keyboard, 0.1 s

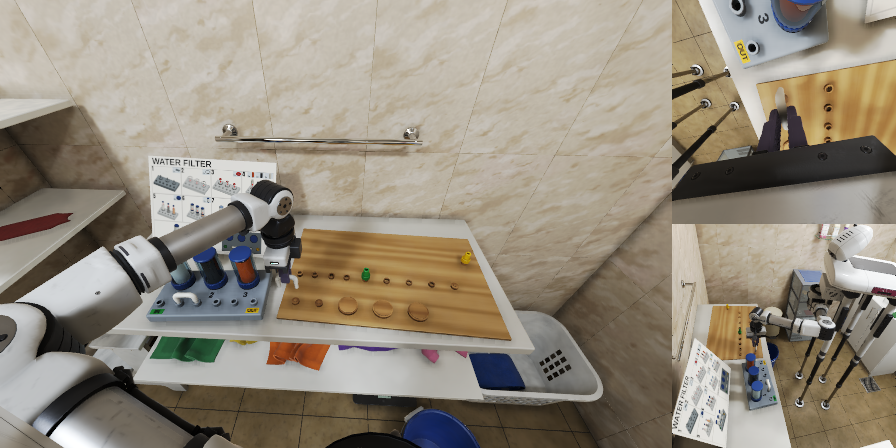R -123 499 414, 0 100 0, 4 0 100, 11. Base. Head 20 39. Camera 1432, 0 63 78, 100 0 0

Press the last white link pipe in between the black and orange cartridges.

> a23 r2 s6 q1 x5
